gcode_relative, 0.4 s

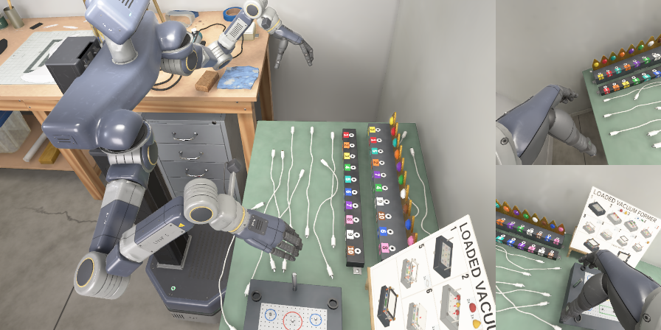R 443 -349 268, 4 25 -97, 99 -17 0, 96, tips 15 -12 123, 21 106 124, 4 106 125, -13 107 122, -28 104 102. L 443 350 270, 4 -25 -97, -98 -17 0, 96, tips 15 12 123, 21 -106 124, 4 -106 125, -13 -107 122, -28 -104 102. Base. Camera 533 -791 1032, -18 64 -74, 98 15 -11

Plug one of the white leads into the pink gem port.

T1 G91 G1 X0.3 Y-0.6 Z-6.9
T2 G91 G1 X0.0 Y0.1 Z-7.1
